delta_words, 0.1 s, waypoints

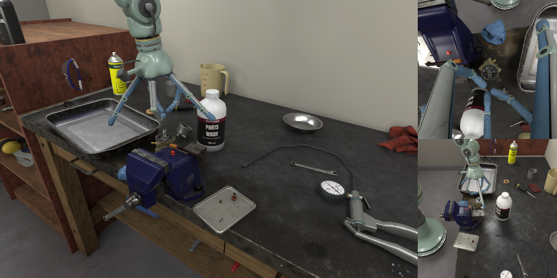R -112 317 636, 12 99 7, 6 -8 100, 13, tips 0 -13 165, 138 -45 166, 7 10 166, -8 10 165, -136 -44 167. Camera 456, 1 51 86, 100 -3 0

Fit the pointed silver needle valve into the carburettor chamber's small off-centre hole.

R right 14 up 17 near 44 tipnear 1 cw 16 tipleft 4 close 1t500500500i500500500m500499500r500500501l497499497
